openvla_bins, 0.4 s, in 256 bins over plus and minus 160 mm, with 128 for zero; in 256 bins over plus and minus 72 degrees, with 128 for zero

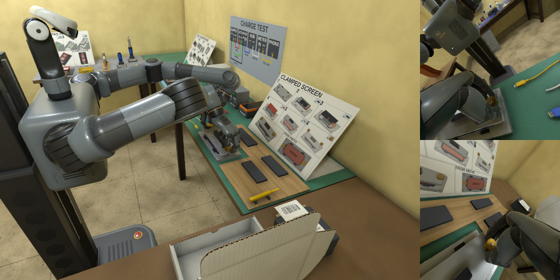R 79 26 957, 0 85 53, 70 37 -60, 23, tips 8 25 123, 25 59 124, 6 69 126, -13 41 57. L 1 -74 1109, 0 84 55, 83 -31 47, 23, tips 24 -28 123, 26 -69 125, 6 -66 124, -13 -42 57. Base. Camera 1398, 0 -84 -55

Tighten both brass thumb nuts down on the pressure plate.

128 128 128 128 123 125 112 133 125 128 130 144 128 128 135 126 128 127 132 128 128 128 128 123 124 105 124 135 129 129 124 128 128 120 128 128 128 134 128 128 128
